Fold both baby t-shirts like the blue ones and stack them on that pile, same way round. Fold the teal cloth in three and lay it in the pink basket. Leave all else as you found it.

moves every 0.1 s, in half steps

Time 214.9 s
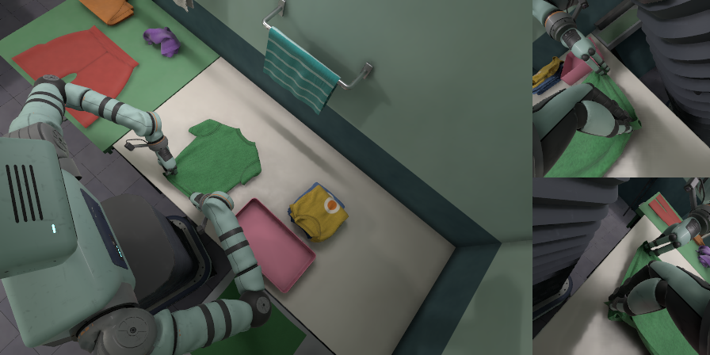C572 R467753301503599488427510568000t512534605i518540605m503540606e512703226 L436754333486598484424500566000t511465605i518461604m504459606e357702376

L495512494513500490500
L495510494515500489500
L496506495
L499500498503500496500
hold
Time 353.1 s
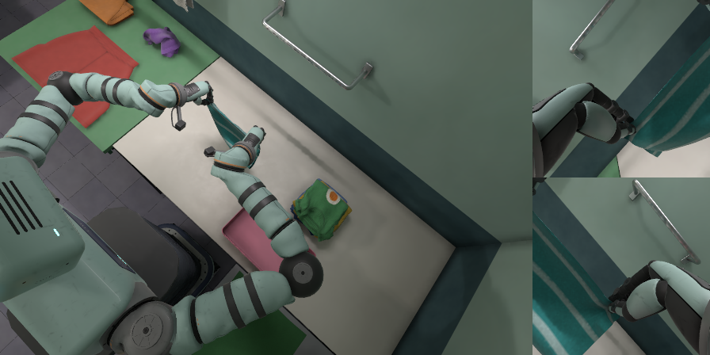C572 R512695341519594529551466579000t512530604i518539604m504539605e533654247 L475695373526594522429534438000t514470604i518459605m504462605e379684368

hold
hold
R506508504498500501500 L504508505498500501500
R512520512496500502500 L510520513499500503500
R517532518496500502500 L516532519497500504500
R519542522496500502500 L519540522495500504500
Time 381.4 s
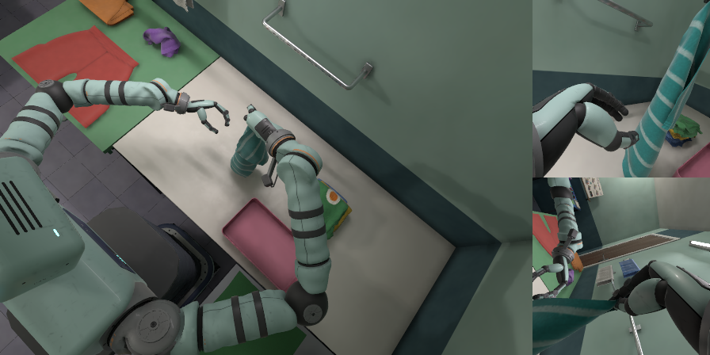C572 R508656337494575566430450551000t508538604i517534602m503543606e537664232 L485703354560547435424509436028t513480604i518441605m504440605e367691366

L499496470494478501500
L500496471494476501500
L502496471492474502500
L503496470492474502500
L504496471491476500500
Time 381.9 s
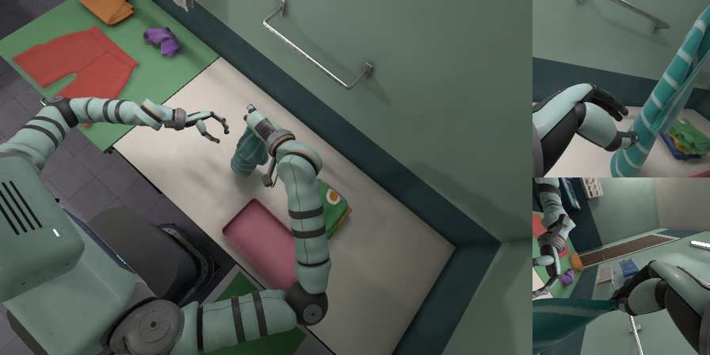C572 R508656337494575566430450551000t508538604i517534602m503543606e537664233 L485703346573544447440503420028t513481604i518441605m504440605e369705359

L504496476493482499500
L503496483496488500500
L500496491
L498498496500498500500
hold
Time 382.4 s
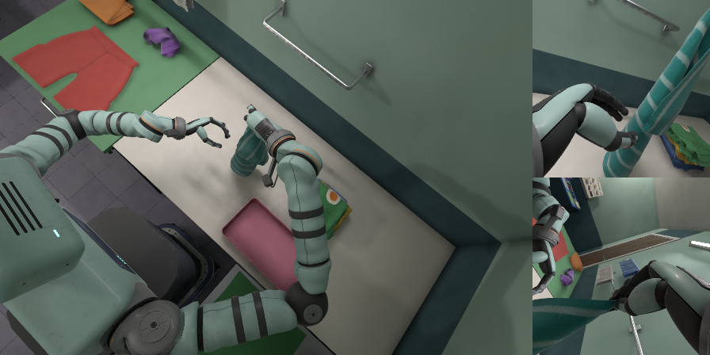C572 R508656337494575566430450551000t508538604i517534602m503543606e537663233 L487702343578542453449500414028t513481604i518441605m504440605e372712354

hold
L498488496499498498500t500504500i500497500m500497500
L497476495498494496500t500509500i500491500m500491500
L498466490498492496500t500511500i500489500m500489500
L501460488498490496500i500492500m500492500
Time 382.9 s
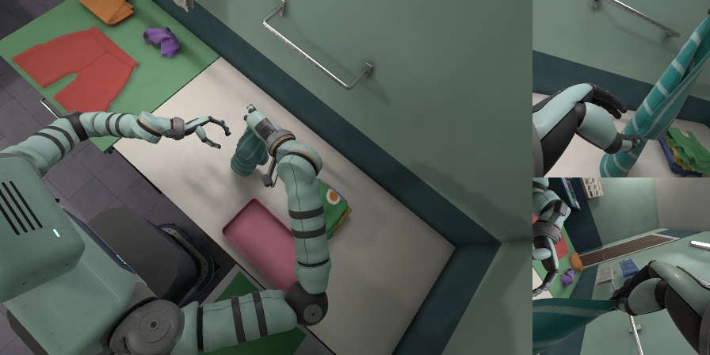C572 R508656337494575566430450551000t508538604i517534602m503543606e537664233 L486698342580540456452500412042t513487604i518433605m504433605e374713354

L505458487498490496500e529498500
L506458484498490496500
L508458483497490495500
L511460481497492495500
L514464478498492496500
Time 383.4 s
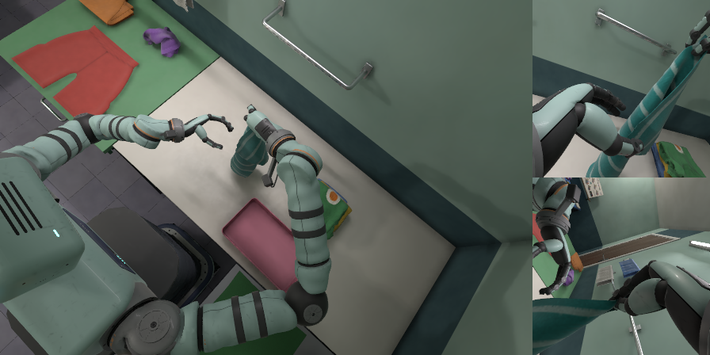C572 R508656337494575566430450551000t508538604i517534602m503543606e537664233 L489687339586536463460500408050t513492604i518430605m504430605e383713352

L515466480500492496500
L514474482
L509482487499498498500
L504490494
L499494498
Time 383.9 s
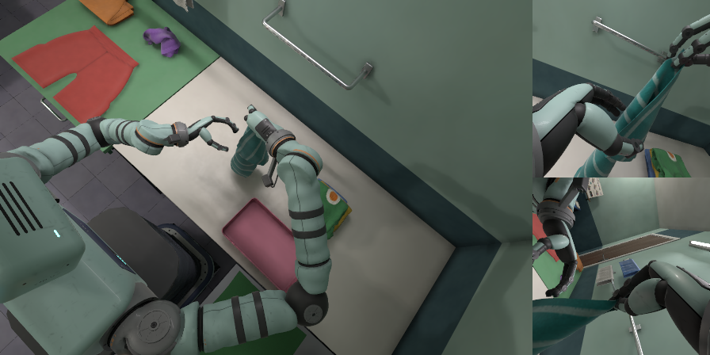C572 R508656337494575566430450551000t508538604i517534602m503543606e537663233 L493682335588534466464500407050t513492604i518430605m504430605e392713350

hold
hold
L500496496
L505498491
L508498489
L509496487
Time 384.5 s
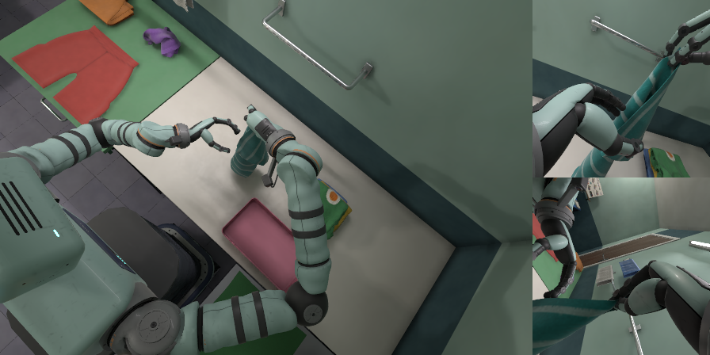C572 R508656337494575566430450551000t508538604i517534602m503543606e537663232 L494682334588534466464500407050t513492604i518430605m504430605e393713349

L511496486e516494497
L511498486e516494497
L511498486
L511498486
L509500487
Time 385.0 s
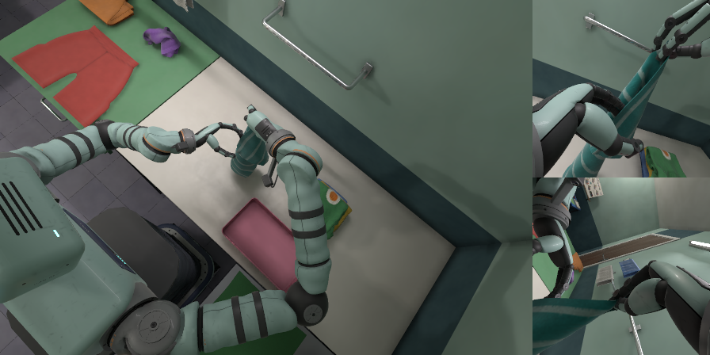C572 R508656337494575566430450551000t508538604i517534602m503543606e537663232 L498682330588534466464500407050t513492604i518430605m504430605e398713347

L509502487
L506502490
L504500494
hold
hold
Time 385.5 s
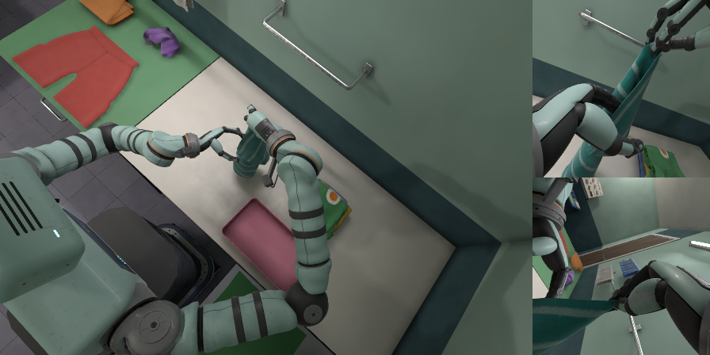C572 R508656337494575566430450551000t508538604i517534602m503543606e537663232 L500683328588534466464500407050t513492604i518430605m504430605e400713346

hold
hold
hold
hold
hold
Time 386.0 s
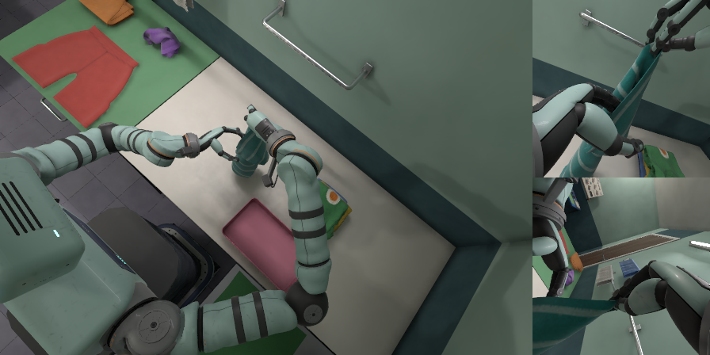C572 R508656337494575566430450551000t508537604i517534602m503543606e537663232 L500683328588534466464500407050t513492604i518430605m504430605e400713346

hold
hold
L496498500t500498500
L496502500t500493500i500506500m500506500
L497508499t500487500i500512500m500512500
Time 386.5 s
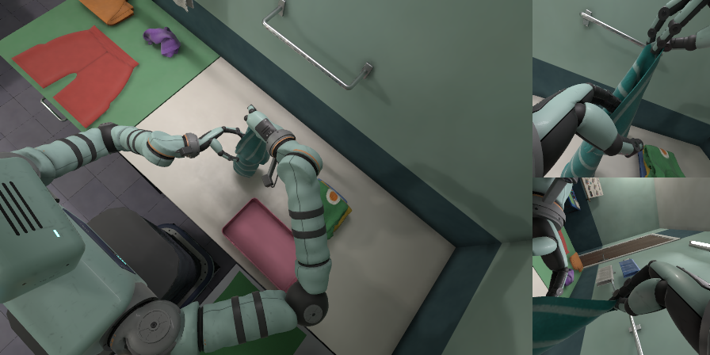C572 R508656337494575566430450551000t508538604i517534602m503543606e537663232 L500683328588534466464500407047t513490604i518431605m504431605e399714346

L498514501i500512500m500512500
L498516501t501491499i500505499m500502499
L498518501t500501500i500502500m500501500e489504501
L500520500t500501500i500501500e489504501
L498520501t501489498i500510498m500506499e491506500
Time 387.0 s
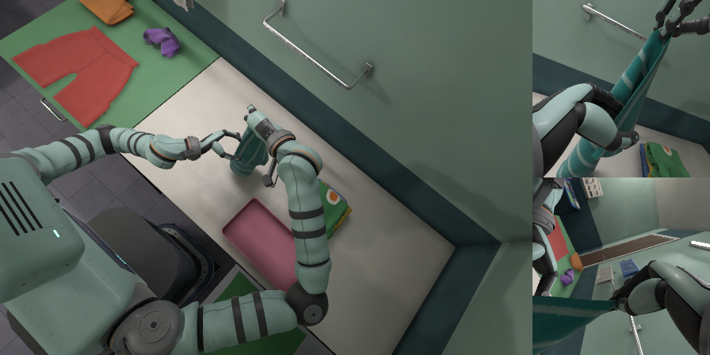C572 R508656337494575566430450551000t508538604i517534602m503543606e537663232 L500688328588534466464500407028t513480604i518441605m504439605e397716345

L498518501t500500501i500501500m500502500e490506498
L498518501t500494499i500505499m500503499e490506498
L498518501501500502500t499504501i500496501m500500501e491504500
L498520501e489504501
L497518504501502502500
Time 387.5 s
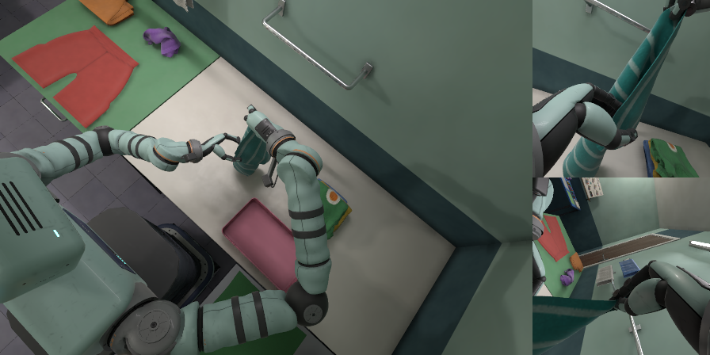C572 R508656337494575566430450551000t508538604i517534602m503543606e537663232 L501694329588535466464500407020t513476604i518445605m504443605e394717345

L497518504
L497520504501502502500
L497518504501502502500
L497516504501502502500
L497512504501502502500
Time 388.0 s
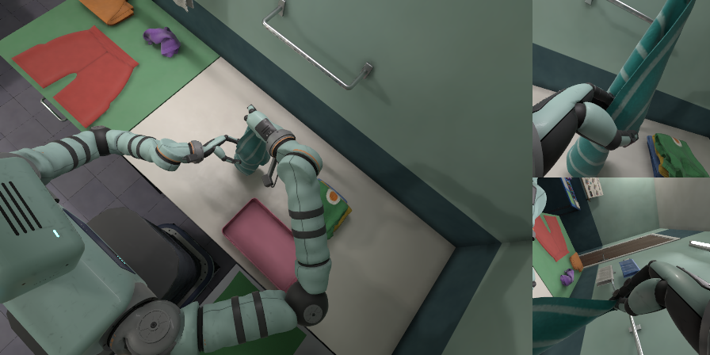C572 R508656337494575566430450551000t508538604i517534602m503543606e537663232 L500701330586537465462500407024t513479604i518443605m504443605e391718345

L498508501501502502500
hold
hold
hold
hold
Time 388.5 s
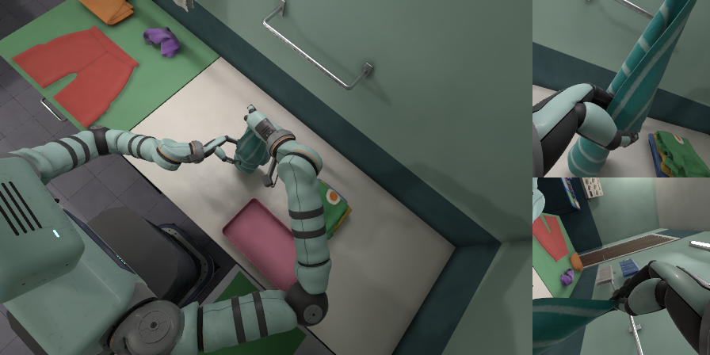C572 R508656337494575566430450551000t508538604i517534602m503543606e537663232 L501702330585537464461500408024t513479604i518443605m504443605e390718345

hold
hold
hold
hold
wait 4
L495498503500502500500t500497500i500503500m500504500
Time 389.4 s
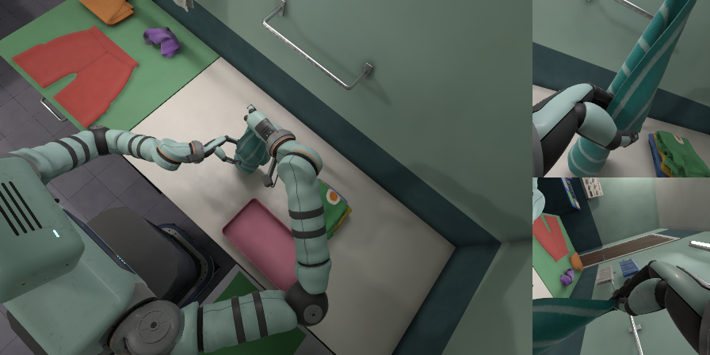C572 R508656337494575566430450551000t508538604i517534602m503543606e537663232 L500702330585538464461500408024t513479604i518443605m504443605e390718345

L490500507t500495500i500505500m500505500
L487502510500502500500m500505500
L486502513500504500500t500499500i500501500m500501500
L488500512t501491498i500506499m500504499
L492500506500502500500t500499500i500501500m500501500
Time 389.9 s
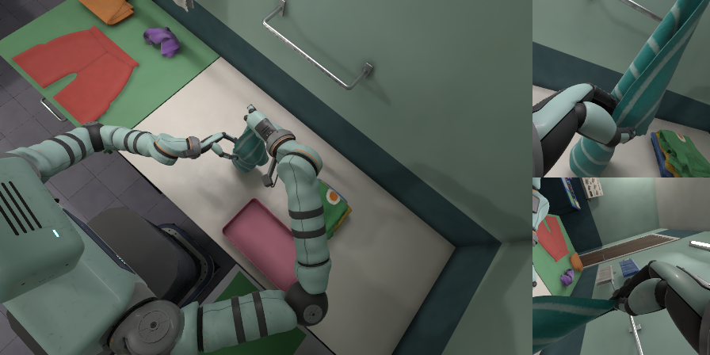C572 R508656337494575566430450551000t508538604i517534602m503543606e537663232 L498704333584538462459500409010t513472604i518449605m504449605e386717348

L495498503t500494499i500504499m500503499
Lt499502501i500499500m500499500
hold
Lt500503501i500498501
hold
hold
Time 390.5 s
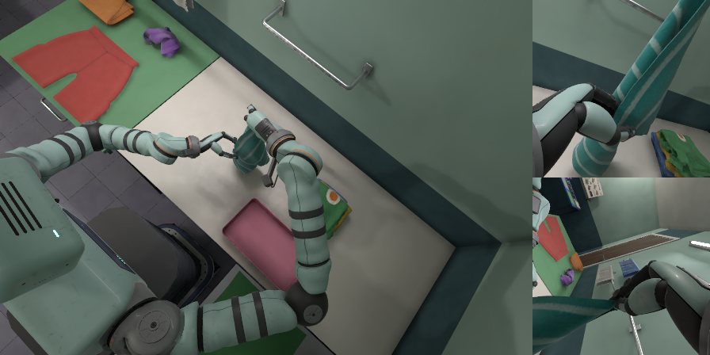C572 R508656337494575566430450551000t508538604i517534602m503543606e537663232 L497704334584538461458500409012t513472604i518448605m504448605e385717348

hold
hold
hold
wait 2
Lt500496500i500505500m500504500
Lt500495500i500506500m500505500
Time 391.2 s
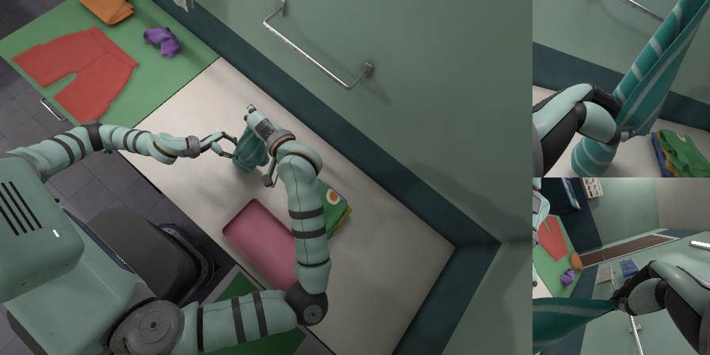C572 R508656337494575566430450551000t508538604i517534602m503543606e537663232 L497704334584538461458500409011t513472605i518449606m504449605e385717348

Lt500494500i500506500m500505500
Lt500495500i500507500m500505500
Lt500495500i500506499m500505500
Lt500495500i500507499m500505500
Lt500493499i500507498m500505500
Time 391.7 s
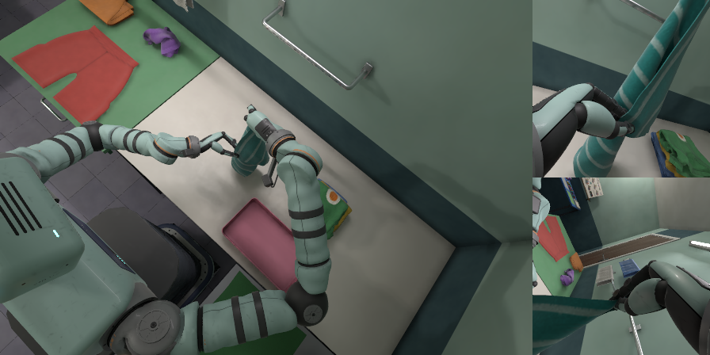C572 R508656337494575566430450551000t508538604i517534602m503543606e537663232 L497704334584538461458500409000t513467605i518456606m504456606e385717348

Lt500495499m500506499
Lt501485495i499509496m500505497
Lt503471487i497518491m501509494
Lt505459478i496525486m501513492
Lt506460476i495526485m501513492
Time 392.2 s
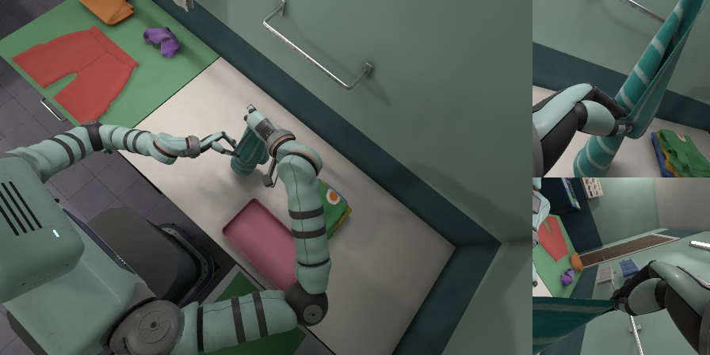C572 R508656337494575566430450551000t508538604i517534602m503543606e537663232 L497704334584538461458500409000t511464605i518459605m504458605e385717348

Lt507462477i496524486
Lt507462477
hold
Ri497482488
hold
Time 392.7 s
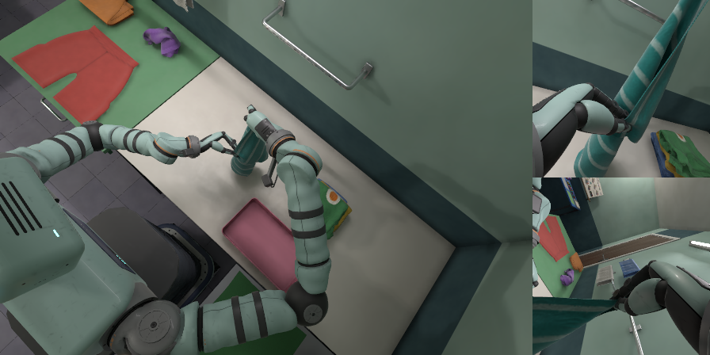C572 R508656337494575566430450551000t508538604i517534602m503543606e537664232 L498703334584538461458500409000t510463605i518459605m504458605e385717348

hold
hold
hold
L497500499
hold
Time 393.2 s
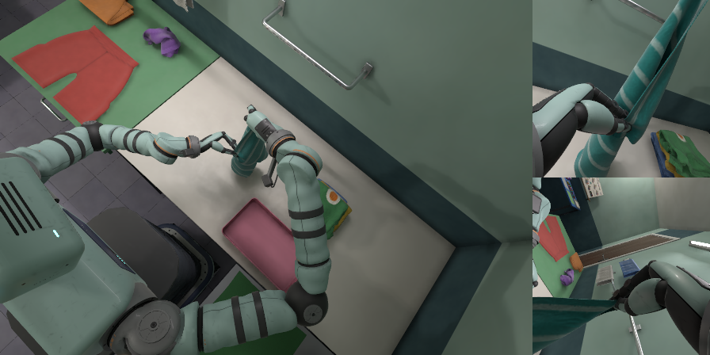C572 R508656337494575566430450551000t508538604i517534602m503543606e537664232 L498703334584538461458500409000t510463605i518459605m504458605e385717348

hold
hold
hold
hold
hold
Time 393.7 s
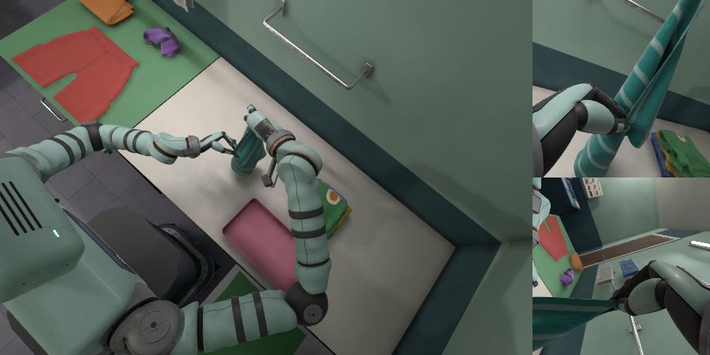C572 R508656337494575566430450551000t508538604i517534602m503543606e537664232 L498703334584538461458500409000t510463605i518459605m504458605e385717348

hold
hold
hold
hold
hold
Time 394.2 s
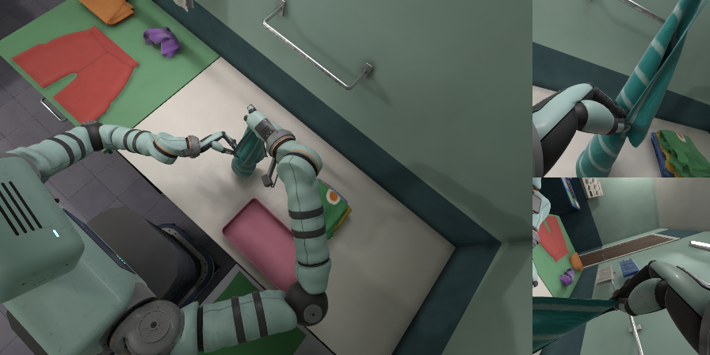C572 R508656337494575566430450551000t508538604i517534602m503543606e537664232 L498703334584538461458500409000t510463605i518459605m504458605e385717348

hold
hold
hold
hold
hold
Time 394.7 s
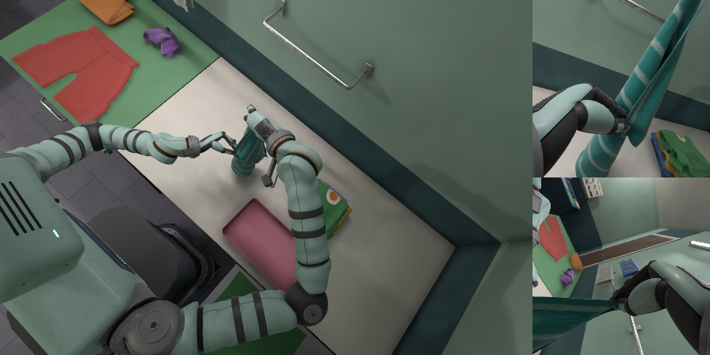C572 R508656337494575566430450551000t508537604i517534602m503543606e537664232 L498703334584538461458500409000t510463605i519459605m504458606e385717348

hold
hold
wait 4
R497492499498504501500 L494496505504502503500e496486515
R497490499498510501500 L490490511507504506500e494474525
R498488496496516500500 L486486518509504509500e492468530
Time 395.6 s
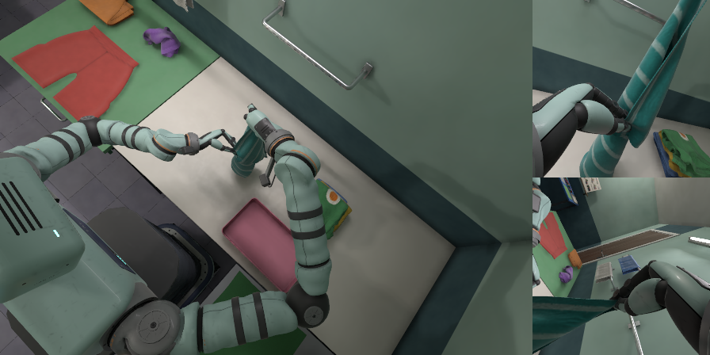C572 R508656337497575566432450554000t508537604i517534602m503543606e537662232 L497703335583540461457501410000t510463605i518459605m504458606e385714351

R498488496494520501500e501464484 L483482521510506513500
R499488498495522503500 L482480522512506512500
R499488498495520503500 L482480524512506512500
R500490500495520503500 L484480523512506512500
R502492499495522503500 L482478524512506512500
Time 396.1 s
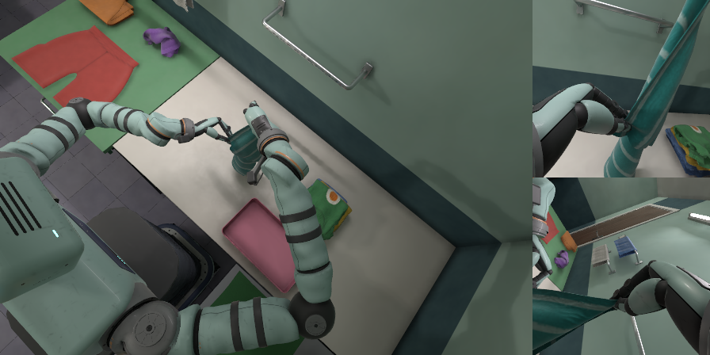C572 R509654337509579561447452570000t508538604i517534602m503543606e537653229 L492698342575555462451506413000t510463605i519459605m504457606e382703359

R500494500495520503500 L483476526512506512500
R498494501495520503500 L483476526514506511500
R498496501495520504500 L482476524514504511500
R501496502494520505500 L482476524514504511500
R501496502494520505500 L483476526514506511500
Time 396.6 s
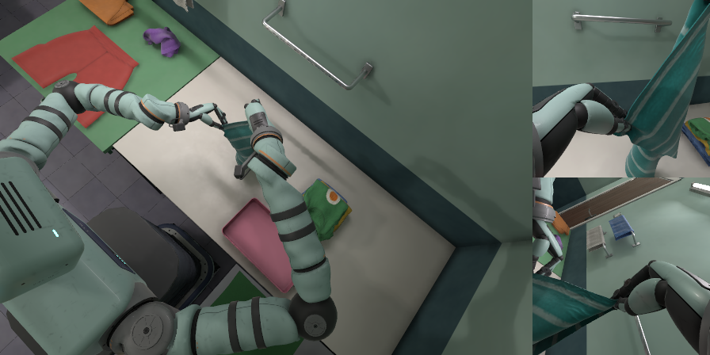C572 R510653338517583554464454581000t508538604i517535603m503543606e536647229 L487692350566567467446512417000t510462605i519459605m504457606e379691366

R499498503496520506500 L483474526513506509500
R500498504496520506500 L483474526514506507500
R500498504494520507500 L483474526515506508500
R502498504494520507500 L483474526513506509500
R504498503496520506500 L483474526513504509500
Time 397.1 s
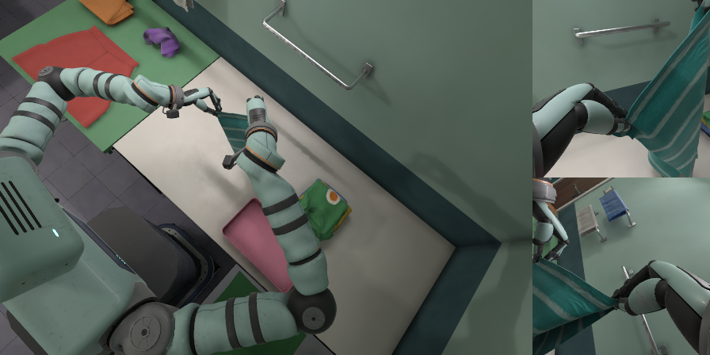C572 R511654339521586546483456588000t509538603i517535603m503543606e535644232 L483686357558576473440517422000t510463605i519459605m504457606e375681369

R502498504496520506500 L485472525515504508500
R502498504497520508500 L489472523515506508500
R504498503497520508500 L491472522517506508500
R504500503497518508500 L492472521517504508500
R504500505499518507500 L494472520517504508500
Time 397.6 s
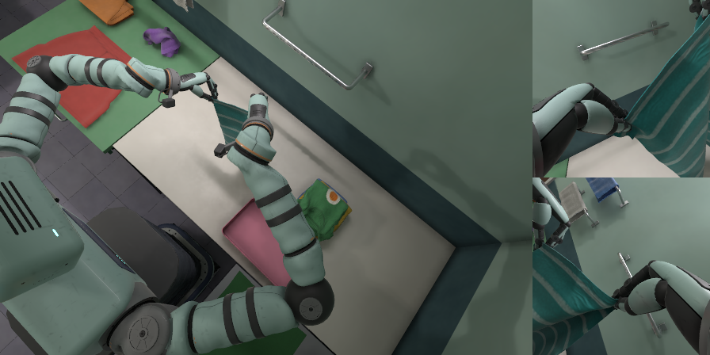C572 R512655341522589541501458591000t509538603i517535603m503543607e534642236 L480680364552584481436523427000t510463605i519459605m504457606e373672370

R504502505499520507500 L494472520517504508500
R504504505498520510500 L494470520517504508500
R505506506500520509500 L496470520516504506500
R505508506500520509500 L498468519516504506500
R505510506500518509500 L499468521517504508500
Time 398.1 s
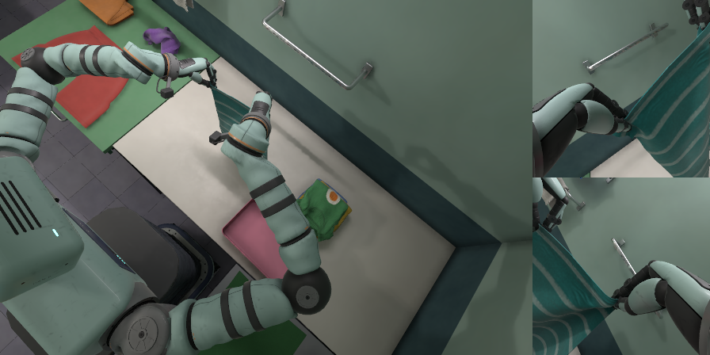C572 R514658343521591535523460589000t509539603i517535603m503543607e532641241 L479672371544589494430530435000t510462605i519459605m504457606e374666371

R506510508500518509500 L499468521519502507500
R508512507502518508500 L500468518519502507500
R508514507502518508500 L502466519519504507500
R506514508502518508500 L504468518518504505500
R504510505501516506500 L501474513515502504500
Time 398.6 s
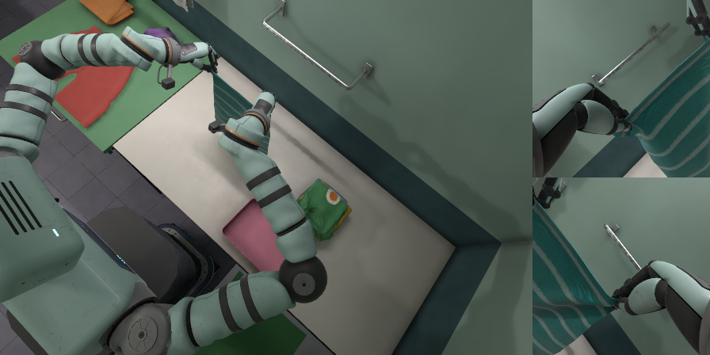C572 R516662346519593533541462583000t509539603i517535603m503543607e531642245 L480664377539592508427536442000t510462605i519459605m504457606e377660371

R504506503500510504500 L502482508510500502500
R502500499501504502500 L499488503506500499500
L497494499
R502498495
R502498495500500500500 L497496499500500500500
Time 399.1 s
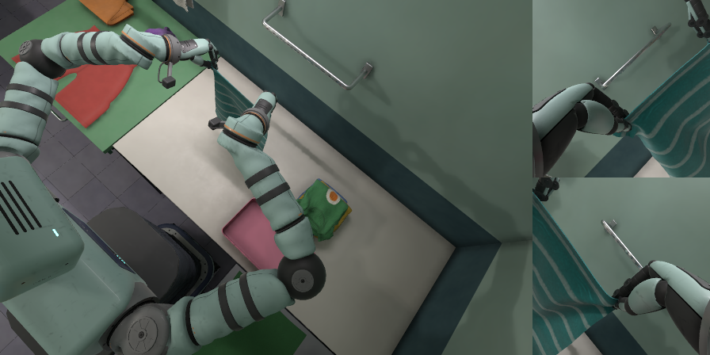C572 R516663347518593533545462581000t509539603i517535603m503543607e530642247 L480663378538592512426538444000t510462605i519459605m504457606e378659371

hold
hold
hold
hold
hold
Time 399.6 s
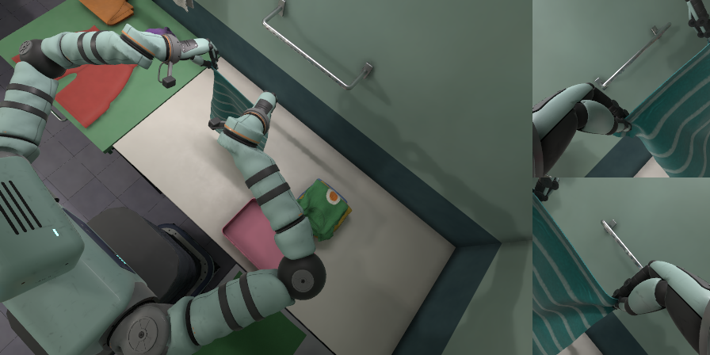C572 R516662347518593533545463581000t509539603i517535603m503543607e530642247 L480663378538592512426538444000t510462605i519459605m504457606e378659371

hold
hold
hold
hold
hold
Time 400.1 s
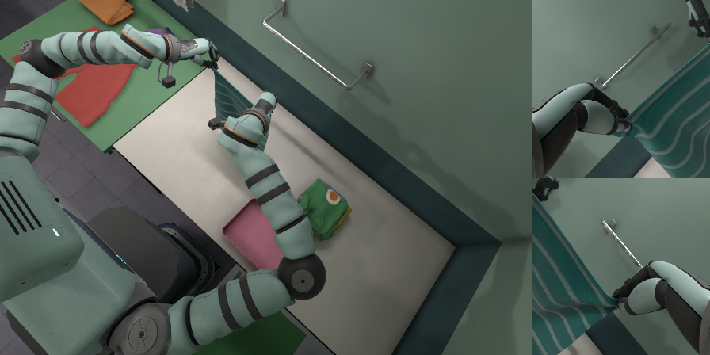C572 R516663347518593533545463581000t509539603i517535603m503543607e530642247 L480663378538592512426538444000t510462605i519459605m504457606e378659371

hold
hold
hold
hold
hold
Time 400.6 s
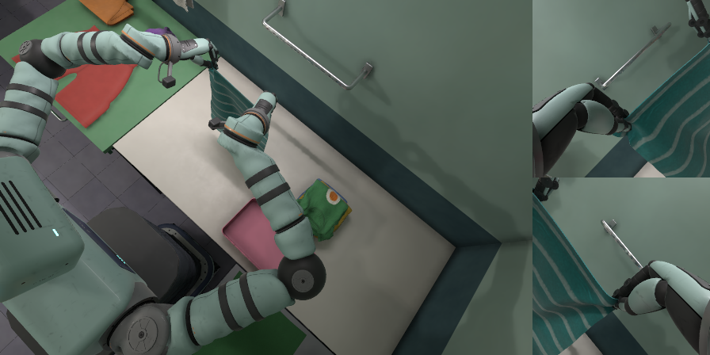C572 R516663347518593533545463581000t509539603i517535603m503543607e530642247 L480663378538592512426538444000t510462605i519458605m504457606e378659371

hold
hold
hold
hold
hold
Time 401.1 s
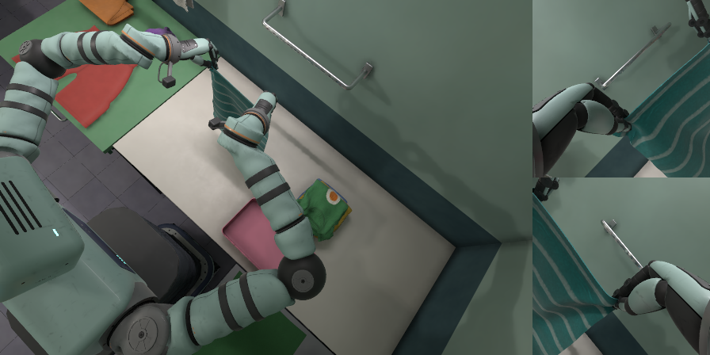C572 R516663347518593533545463581000t509539603i517535603m503543607e530642247 L480663378538592512426538444000t510462605i519459605m504457606e378659371

hold
hold
hold
hold
hold
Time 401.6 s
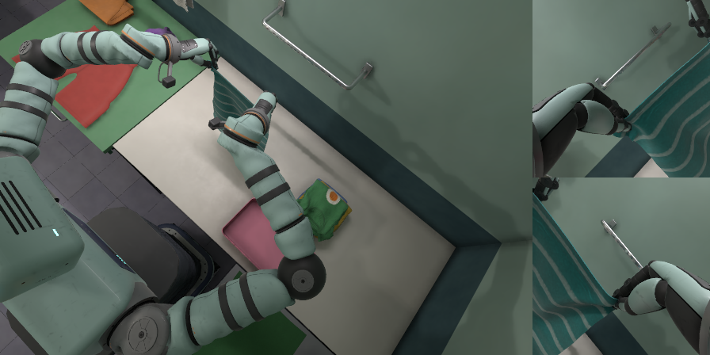C572 R516663347518593533545463581000t509539603i517535603m503543607e530642247 L480663378538592512426538444000t510462605i519459605m504457606e378659371

hold
hold
hold
hold
hold
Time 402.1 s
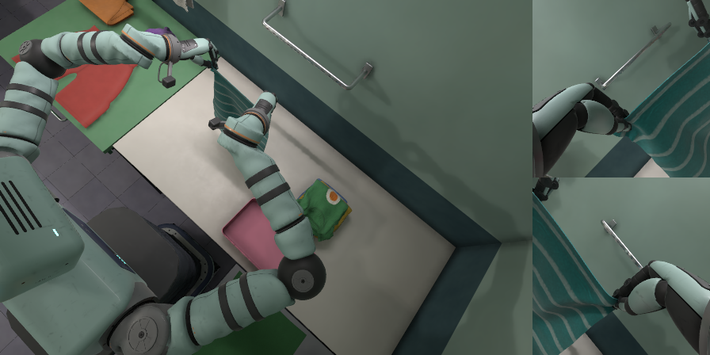C572 R516663347518593533545463581000t509539603i517535603m503543607e530642247 L480663378538592512426538444000t510462605i519459605m504457606e378659371

hold
hold
hold
hold
hold
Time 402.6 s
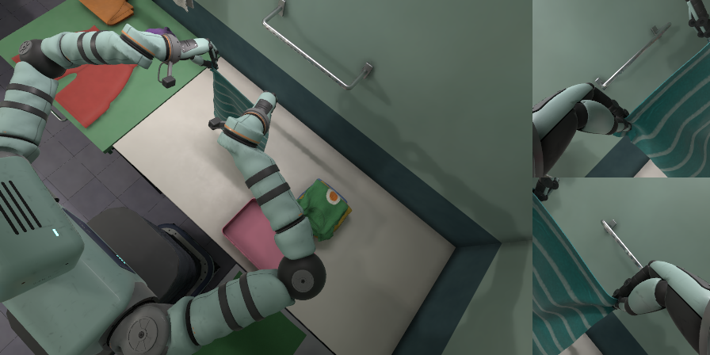C572 R516663347518593533545463581000t509539603i517535603m503543607e530642247 L480663378538592512426538444000t510462605i519458605m504457606e378659371

hold
hold
hold
hold
hold
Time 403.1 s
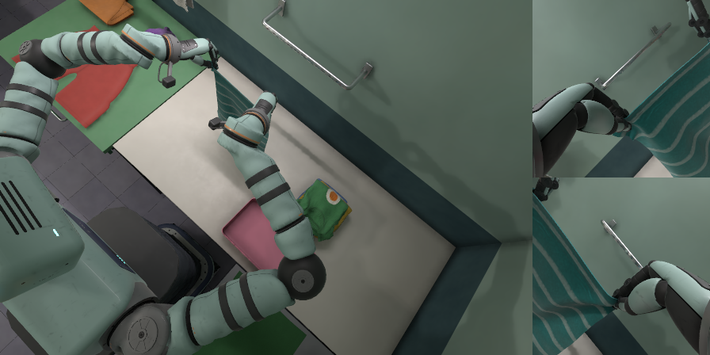C572 R516663347518593533545463581000t509539603i517535603m503543607e530642247 L480663378538592512426538444000t510462605i519458605m504457606e378659371

hold
hold
hold
hold
hold
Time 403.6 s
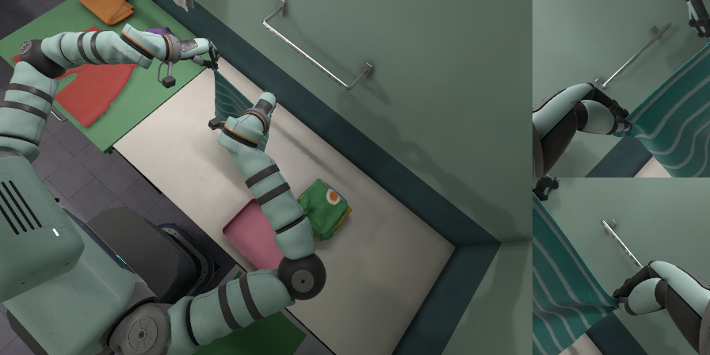C572 R516663347518593533545463581000t509539603i517535603m503543607e530642247 L480663378538592512426538444000t511462605i519458605m504457606e378659371

hold
hold
hold
hold
hold
